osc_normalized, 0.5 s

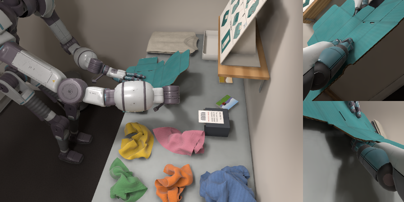R 892 -53 788, 31 28 -91, -51 85 9, 35, tips 72 128 92, 38 178 119, 6 189 126. L 580 98 734, 47 12 -88, -88 7 -46, 36, tips 66 -131 91, 37 -181 115, 6 -192 122. Base. Camera 1023 -957 1728, -19 68 -71, 98 21 -7

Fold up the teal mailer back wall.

[0.000, 0.000, 0.000, 0.000, 0.000, 0.000, 0.40, 0.000, 0.000, 0.000, 0.001, 0.006, -0.006, 0.000, 0.000, 0.000, -0.044, -0.001, 0.022, -0.004, 0.175, -0.002, 0.65, 0.006, 0.008, 0.011, -0.001, 0.028, 0.025, 0.007, 0.021, 0.022, 0.000, 0.000, 0.000]
